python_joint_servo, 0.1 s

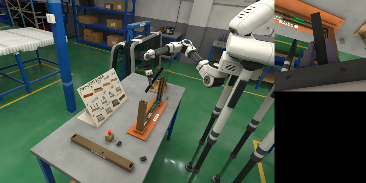R joints 44 110 -96 105 -61 94 21, 663 51 221, -29 -10 -95, 57 -81 -9, 24. Torso joints 686. Base. Camera 302 1083 804, 35 -77 -53, -88 -46 9
arm.servo_j([0.768, 1.924, -1.672, 1.824, -1.059, 1.634, 0.372])
arm.gripper.move(0.024)
torso.move(0.686)
base.move(0.000, 0.000, 0.000)

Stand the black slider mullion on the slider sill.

arm.servo_j([0.606, 1.878, -1.776, 1.708, -0.914, 1.702, 0.597])
arm.gripper.move(0.000)
